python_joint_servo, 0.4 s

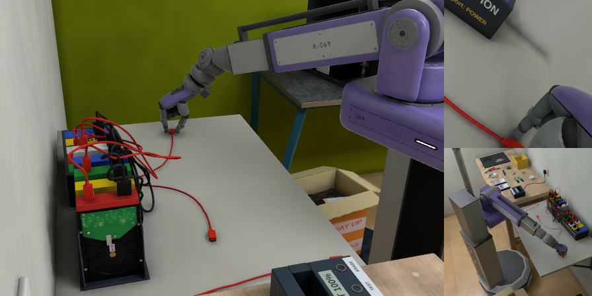R joints 79 72 112 32 -45 -63, 246 -619 16, -4 -7 -100, 82 -58 1, 0, tips 15 36 121, 16 66 123, 7 33 70, -8 28 65, -17 31 56. Torso joints 705. Base. Camera 914 566 604, -52 -74 -43, -82 57 2
arm.servo_j([1.382, 1.248, 0.112, 0.556, -0.780, -1.102])
arm.gripper.move(0.000)
arm.move_thumb(0.015, 0.036, 0.121)
arm.move_index(0.016, 0.066, 0.123)
arm.move_middle(0.007, 0.033, 0.070)
arm.move_ring(-0.008, 0.028, 0.065)
arm.move_little(-0.017, 0.031, 0.056)
torso.move(0.705)
base.move(0.000, 0.000, 0.000)

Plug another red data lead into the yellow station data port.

arm.servo_j([1.390, 1.285, 0.110, 0.541, -0.815, -1.085])
arm.gripper.move(0.009)
arm.move_thumb(0.015, 0.027, 0.122)
arm.move_index(0.015, 0.070, 0.123)
arm.move_middle(0.007, 0.034, 0.079)
arm.move_ring(-0.009, 0.029, 0.072)
arm.move_little(-0.017, 0.030, 0.063)
